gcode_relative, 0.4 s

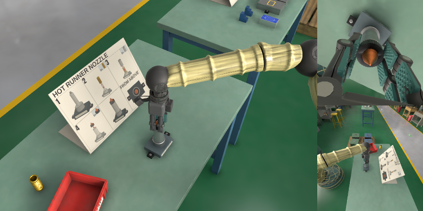R 780 -443 154, 0 0 -100, -1 -100 0, 39. Camera 591 240 1067, 18 -63 -75, -96 -27 0

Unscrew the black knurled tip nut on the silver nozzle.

G91 G1 X0.0 Y-0.5 Z0.0 A0.0 B-0.2 C-17.6 S52.6
